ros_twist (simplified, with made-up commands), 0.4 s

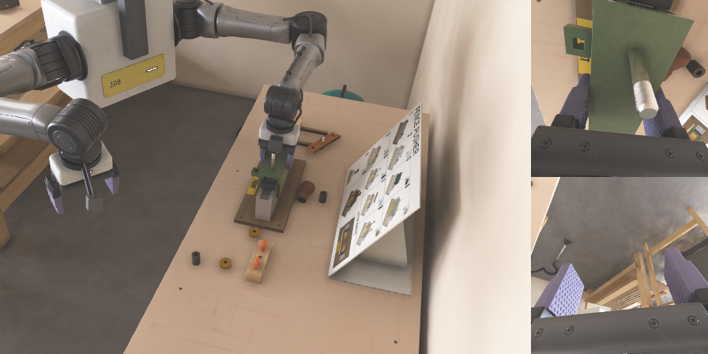R 520 -413 289, -21 4 -98, -18 -98 0, 94. L 539 114 112, 0 0 -100, 87 50 0, 58. Base. Camera 1282 -770 989, -51 58 -63, 72 70 6

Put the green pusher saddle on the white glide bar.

right_twist: {linear: {x: 0.000, y: 0.000, z: 0.000}, angular: {x: 0.00, y: 0.00, z: 0.00}}
right_gripper: {position: 0.094}
left_twist: {linear: {x: 0.001, y: -0.001, z: -0.025}, angular: {x: 0.00, y: 0.00, z: 0.00}}
left_gripper: {position: 0.048}
cmd_vel: {linear: {x: 0.000, y: 0.000}, angular: {z: 0.000}}
